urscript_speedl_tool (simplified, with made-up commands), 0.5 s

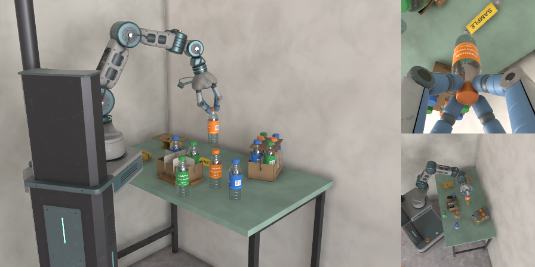R 47 421 1765, 30 95 4, 64 -23 73, 23, tips 0 -22 156, 20 0 157, 0 20 157, -21 0 157. Base. Camera 696, 0 29 96, 100 1 0

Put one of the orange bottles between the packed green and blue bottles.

speedl(in_tool([0.051, -0.185, -0.103, -0.20, 0.30, -1.07]), a=5)
rq_move(241)
set_thumb([0.000, 0.000, 0.000])
set_index([0.000, 0.000, 0.000])
set_middle([0.000, 0.000, 0.000])
set_ring([0.000, 0.000, 0.000])
set_base([0.000, 0.000, 0.000])
